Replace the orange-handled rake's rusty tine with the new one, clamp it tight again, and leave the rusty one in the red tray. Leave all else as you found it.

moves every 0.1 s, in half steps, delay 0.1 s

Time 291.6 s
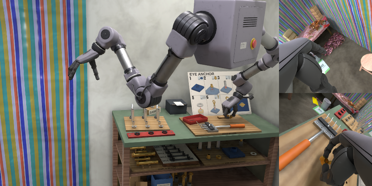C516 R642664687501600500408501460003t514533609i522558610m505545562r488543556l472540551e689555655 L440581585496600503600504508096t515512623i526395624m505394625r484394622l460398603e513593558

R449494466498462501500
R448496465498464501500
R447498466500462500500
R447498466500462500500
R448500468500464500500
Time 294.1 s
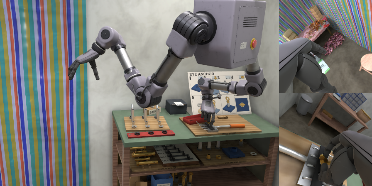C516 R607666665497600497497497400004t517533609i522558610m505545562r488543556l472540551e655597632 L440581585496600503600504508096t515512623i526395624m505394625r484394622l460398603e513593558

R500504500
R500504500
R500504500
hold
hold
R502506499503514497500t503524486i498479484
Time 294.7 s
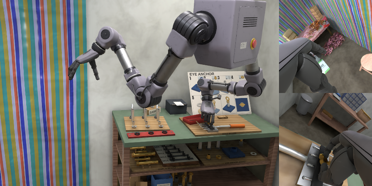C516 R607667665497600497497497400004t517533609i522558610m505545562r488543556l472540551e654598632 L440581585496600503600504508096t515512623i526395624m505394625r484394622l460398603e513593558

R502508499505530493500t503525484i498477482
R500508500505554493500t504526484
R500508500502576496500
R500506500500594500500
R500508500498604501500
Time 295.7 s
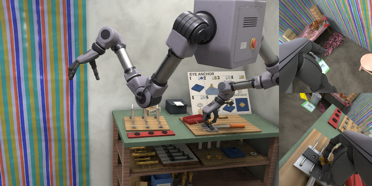C516 R608667666501600500401501488003t513533609i522558610m505545562r488543556l472540551e683580626 L440581585496600503600503508096t515512623i526395624m505394625r484394622l460398603e513593558

R502508499501608502500
R502506499501608502500
R502508499500608500500
R502508499500608500500
R502506496502608499500
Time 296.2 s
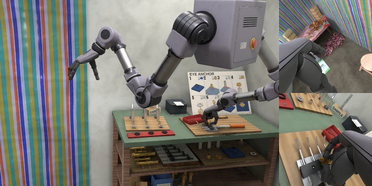C516 R609667666500600499434501575003t512533609i522558610m505545562r488543556l472540551e677586596 L440581585496600503600504508096t515512623i526395624m505394625r484394622l460398603e513593558

R502506496502608499500
R502508496502610499500
R502508496502610499500
R501506494502606499500
R501506494500592500500
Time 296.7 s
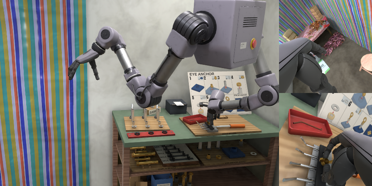C516 R609667666500600499526501597003t510534608i522557610m505545562r488543556l472540551e654594581 L440581585496600503600504508096t515512623i526395624m505394625r484394622l460398603e513593558

R501506494500566500500t507519489i498482488
R501506494499524498500t503507497i500493496
R501504494499486498500t500499500i500501500
R502496493500468500500
R502486496500466500500t500498500i500501500
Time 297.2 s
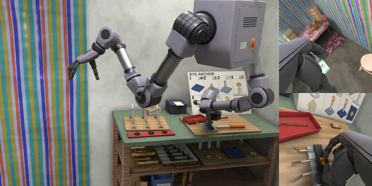C516 R609667665500600499552501586003t510534608i522558610m505545562r488543556l472540551e644598582 L440581585496600503600504508096t515512623i526395624m505394625r484394622l460398603e513593558

R502474499500464500500t500498500i500501500
R501470502500458500500t500496500i500502499
R501480502500434500500t502496500i500504500m500499504r500498504l500499503
R500492503500410500500t503498500m500498507r500499505l501498505
R500500503501398502500t504499500m500499508r500499505l500498506
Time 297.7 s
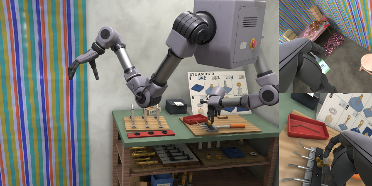C516 R609662665501600499506501600009t511529608i522562609m505544565r488542558l473539552e654593579 L440581585496600503600504508096t515512623i526395624m505394625r484394622l460398603e513593558

R498500504500396503500t503500500i500501500m500500506r500499505l500499505
R498500504500396503500m500500505r500499504
R497498505500394503500r500499504l500500502
R497500503498394501500
R497498503500394500500
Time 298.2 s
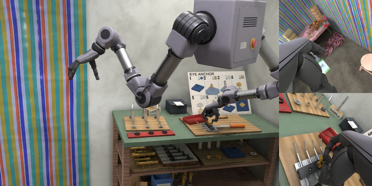C516 R609662666501600500422500562009t515529608i522563610m505543574r489540565l473538559e679584595 L440581585496600503600503508096t515512623i526395624m505394625r484394622l460398603e513593558

R496500501498398501500
R496500501497396500500
R496498501497396500500
R496498498497394500500
R496498498496394501500
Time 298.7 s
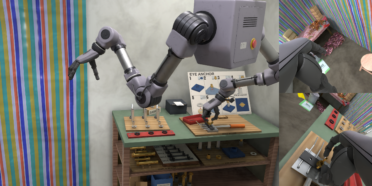C516 R608662666501600502404501473009t515529608i522563610m505543574r489540566l473538559e687576628 L440581585496600503600504508096t515512623i526395624m505394625r484394622l460398603e513593558

R496498498496392501500
R497500497497394500500
R499500496499398498500
R497500497499412498500
R499500498497432497500
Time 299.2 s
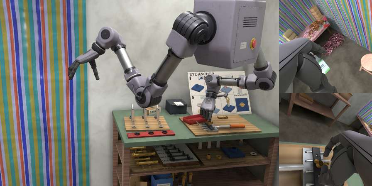C516 R607662665499600501467501406009t515529608i522563610m505543574r489540566l473538559e669589635 L440581585496600503600504508096t515512623i526395624m505394625r484394622l460398603e513593558

R502500499497460497500
hold
R501498502
hold
hold
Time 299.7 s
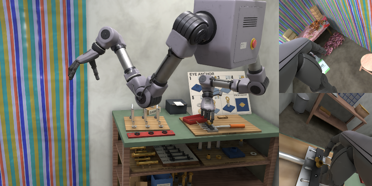C516 R607661665499600500491500400009t515529608i522563610m505543574r489540566l473538559e659596633 L440581585496600503600504508096t515512623i526395624m505394625r484394622l460398603e513593558

hold
R500500500502514499500
R498500501502528499500
R501500502500544500500
R500500503498554501500
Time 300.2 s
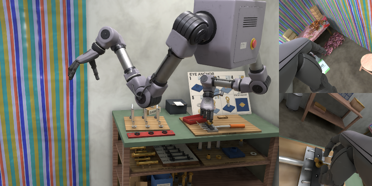C516 R607661665500600501477501403009t515529608i522563610m505543574r489540566l473538559e661594633 L440581585496600503600503508096t515512623i526395624m505394625r484394622l460398603e513593558

R501500502500550500500
R501500502500538500500
R500500500500522503500
hold
hold
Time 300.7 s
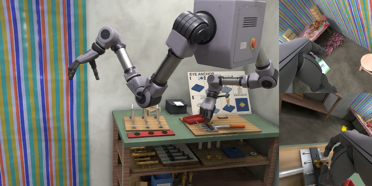C516 R607661665500600500446500416009t515529608i522563610m505543574r489540566l473538559e672587636 L440581585496600503600503508096t515512623i526395624m505394625r484394622l460398603e513593558

hold
R500512500
R500524500t501502500i500498500
R499524498t501505500i500495500
R500516500
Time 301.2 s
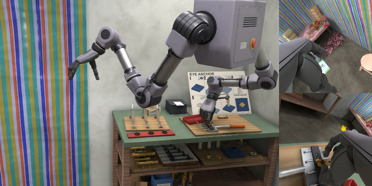C516 R607665665499600500446500416008t515530608i522562610m505543574r489540566l473538559e671588634 L440581585496600503600504508096t515512623i526395624m505394625r484394622l460398603e513593558

R500510500502504499500i500495500
R500504500500510500500t500497500i500495500
R500504497500522500500i500495500
R502508499500534500500t501508496i500493495m500500499r500500499l500500499
R502510499500538500500t503519491i499486489m500500497r500500497l500500498
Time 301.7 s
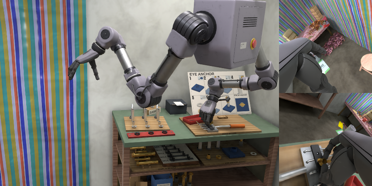C516 R607667665500600500437500423004t515530608i522555610m505543574r489540566l473538559e671588633 L440581585496600503600504508096t515512623i526395624m505394625r484394622l460398603e513593558

R503512500500544500500t504527485i498481484m500500497l500500497
R503512500500568500500t504526486m500500497r500500497
R503512500500592500500t505525487m500500497r500500497l500500498
R503512500500604500500t505525487m500500497l500500498
R503512500500608500500m500500497r500500497l500500498
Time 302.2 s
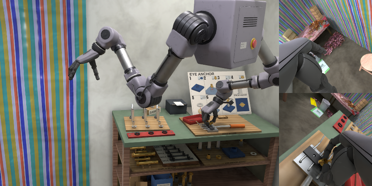C516 R607667666501600500404501473003t514532607i522556608m505544569r489540561l473538556e681581629 L440581585496600503600503508096t515512623i526395624m505394625r484394622l460398603e513593558

R503512497500608500500
R503512497501606502500m500500497r500501497l500501498
R502512496501608502500
R502512496500608500500
R501512494502606499500m500501498r500501498l500501498
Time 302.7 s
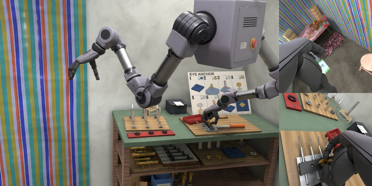C516 R608667667500600499424501565003t513532607i522556608m505544565r488541558l473538553e679585601 L440581585496600503600503508096t515512623i526395624m505394625r484394622l460398603e513594558

R501512494502608499500
R499512496502608499500
R499512496502606499500
R498512494502592499500
R498510494502568499500t507519491i499484489r500501500l500501500
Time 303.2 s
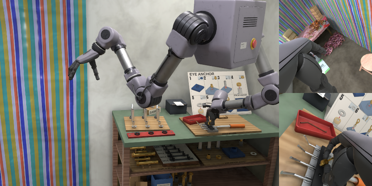C516 R609667666500600499509501600003t509533607i522556608m505545563r488542556l472539551e658593582 L440581585496600503600504508096t515512623i526395624m505394625r484394622l460398603e513594558

R499508496500526500500t504506498i500494497
R499504496500486500500t502499500i500500501r500499500l500499500
R499496496499468498500t502498500i500501500r500499500l500499500
R499488496499466498500t501498500i500501500
R502476499500464500500t500498500i500501499
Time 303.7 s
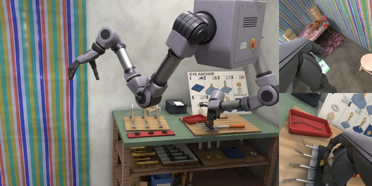C516 R609666665500600499513501599004t510532607i522557609m505545563r488542556l472539551e654594580 L440581585496600503600504508096t515512623i526395624m505394625r484394622l460398603e513594558

R503470500500458500500t500496500i500503499
R500480503500434500500t501497501i500505500m500499502r500500502l500500502
R498492504500406500500t503499501i500505501m500499506r500499505l500499504
R501498504500394500500t504500501m500498507r500498507l500498505
R498498504500394503500m500500506r500499506l500499505
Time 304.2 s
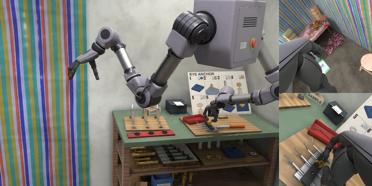C516 R609662666501600500454501589009t512529607i522562609m505543567r488541559l473538554e669588585 L440581585496600503600503508096t515512623i526395624m505394625r484394622l460398603e513593558

R495500504500390503500t502500501m500500505r500500505l500500504
R495500504498390501500r500500503l500500503
R496500501498390501500t501501500m500500502
R496498501498392501500m500500501
R496498498497394500500t501500500
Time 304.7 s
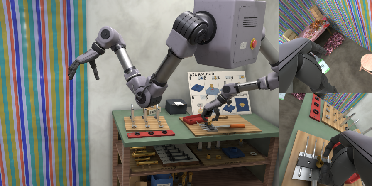C516 R608662666501600501400501509009t515529608i522563609m505543573r489540566l473537559e687578617 L440581585496600503600504508096t515512623i526395624m505394625r484394622l460398603e513593558

R494498499497392500500
R496498498497390500500
R497500497497392500500
R497500497497390500500
R497500497497394500500
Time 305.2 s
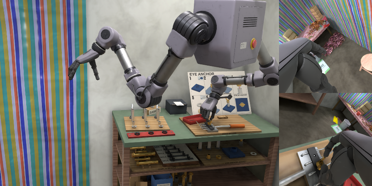C516 R607662665500600501438501422009t516529608i522563609m505543574r489540566l473537559e677583635 L440581585496600503600504508096t515512623i526395624m505394625r484394622l460398603e513593558

R499500498497408497500
R499500498499428496500
R502498499499458496500
hold
hold
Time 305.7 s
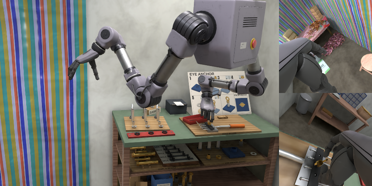C516 R607662665499600500496500400009t516529608i522563609m505543574r489540566l473537559e657597632 L440581585496600503600504508096t515512623i526395624m505394625r484394622l460398603e513593558

hold
R499514498500484500500
R500524497500468500500t500502500i500499500
R499524496500466500500t500505500i500496500
R502516499501478502500i500496500
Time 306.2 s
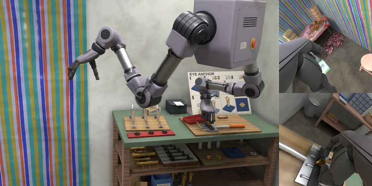C516 R607665664500600500510500401008t516530608i522563609m505543574r489540566l473537559e652599630 L440581585496600503600504508096t515512623i526395624m505394625r484394622l460398603e513593558

R503510500502490499500i500496500
R503506500502498499500t500502500i500496500
R499504498499514498500t500497500i500495500
R500506500499530498500t501506497i499493496m500500499r500500499l500500499
R500510500500540500500t503517491i499485490m500500497r500500497l500500498
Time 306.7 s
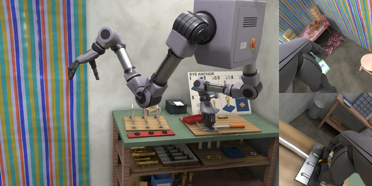C516 R607667664500600500511500401003t515532608i522557610m505543574r489540566l473537559e649601628 L440581585496600503600504508096t515512623i526395624m505394625r484394622l460398603e513593558

R501512502501546502500t504525486i498479484m500500497l500500497
R501514502500570500500m500500497r500500497
R500512503500598500500i498479485m500500497r500500497l500500498
R500512503500612500500t504524487m500500497l500500498
R501512502500616500500m500500497r500500497l500500498
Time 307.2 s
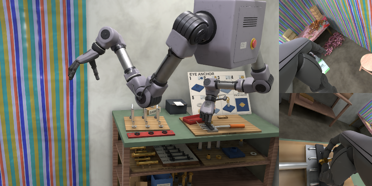C516 R607667665501600501450501413003t515533607i522558609m505543569r489540561l473537556e664593632 L440581585496600503600503508096t515512623i526395624m505394625r484394622l460398603e513593558

R501512502500616503500
R501512502500614503500m500500497r500501497l500501498
R501512502501612502500
R503512500501614502500
R502512499501614502500m500501498r500501499l500501498
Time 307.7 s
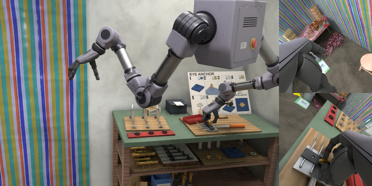C516 R608667666501600500400501498003t516533607i522558608m505543565r488541557l473538553e684580624 L440581585496600503600503508096t515512623i526395624m505394625r484394622l460398603e513593558

R502512499501612502500
R502512499501606502500
R500512497500606500500m500501499r500501499l500501499
R500512497500606500500
R499512496502608499500
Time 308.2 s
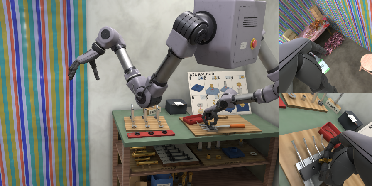C516 R609667666501600499443501582003t516533607i522558608m505545563r488542556l472540551e674587593 L440581585496600503600503508096t515512623i526395624m505394625r484394622l460398603e513593558

R499512496502600499500
R497512497503582500500t503522489i499481487
R499510498t502510496i499490495
R497506500500498500500t501500500i500499500
R499500498500472500500t501499500i500501500
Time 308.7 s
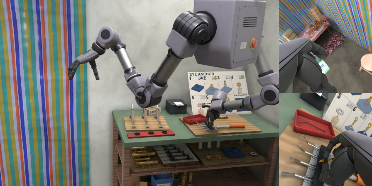C516 R609667666500600500504500600004t515532607i522557609m505545562r488543556l472540550e657593581 L440581585496600503600504508096t515512623i526395624m505394625r484394622l460398603e513593558

R500490497500466500500t501499500
R502478499500464500500t501498500i500502500
R498470501500462500500t500497500i500502499
R498476501500440500500t500498500i500504500m500499503r500499503l500499502
R497490503498412501500t499499501m500499506r500498506l501498505
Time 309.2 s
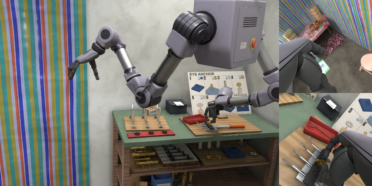C516 R609663666501600500470500595008t516530607i522560608m505545562r488543556l472540550e665590583 L440581585496600503600503508096t515512623i526395624m505394625r484394622l460398603e513593558

R501498504498396501500i500502501r500497506l501497505
R498498504500394500500i500501501m500500506r500499506l500499505
R494498502498390501500m500500506r500500504l500500504
R496500501498390501500m500499505r500500503
R496498501498390501500r500500502l500500502
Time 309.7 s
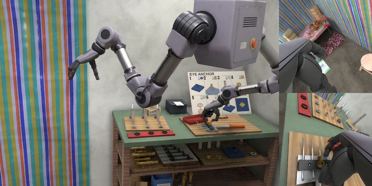C516 R608662666501600500405501531009t515529608i522563610m505544572r489540564l473538558e685580608 L440581585496600503600503508096t515512623i526395624m505394625r484394622l460398603e513593558

R496498498498390501500m500500501
R496498498497390500500
R496500498497388500500
R496500498497390500500
R497500497496390498500
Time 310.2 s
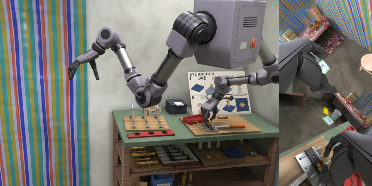C516 R607662666500600502423501436009t515529608i522563610m505544574r489540566l473538559e682579634 L440581585496600503600504508096t515512623i526395624m505394625r484394622l460398603e513593558

R500500497496390498500
R497500497497392497500
R500500497500406497500
R500500497500434497500
R504500499500470497500
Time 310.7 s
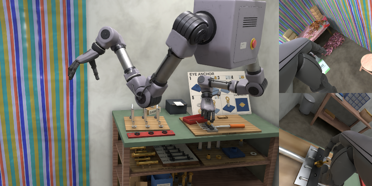C516 R607662665498600501505501400009t515529608i522563610m505544574r489540566l473538559e656597631 L440581585496600503600504508096t515512623i526395624m505394625r484394622l460398603e513593558

hold
R500500500
hold
hold
R498508501499510498500
